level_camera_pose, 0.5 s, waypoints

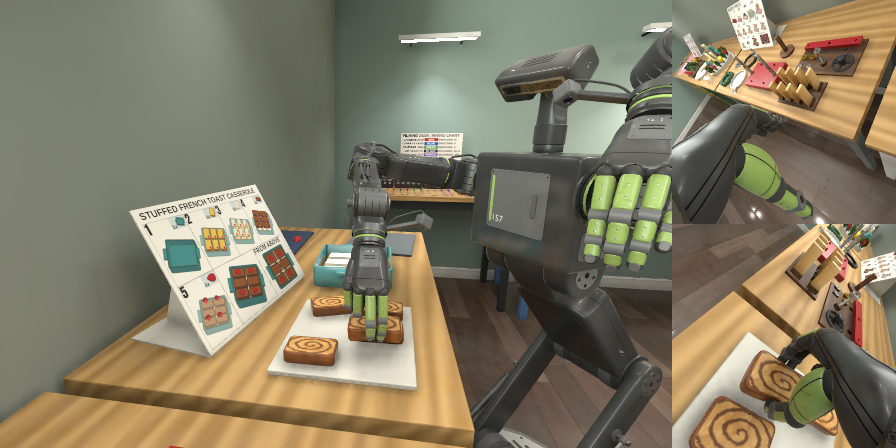R 69 317 571, 0 100 2, -11 2 -99, 44, tips 15 16 124, 24 75 126, 7 75 125, -10 40 63, -22 39 58. L 300 108 373, -1 100 0, 71 1 70, 96, tips 15 12 123, 21 -106 124, 4 -106 125, -13 -107 122, -28 -104 102. Base. Camera 1247, 0 23 97, 100 0 0
R517579393500600502489502401044t500500500i500500500m500500500r500500500l500500500 L575527343499600500571501570096t500500500i500500500m500500500r500500500l500500500 B500500500

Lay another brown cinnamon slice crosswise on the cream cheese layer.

R510569427494599512545513412040t500502500i500498500m500498500
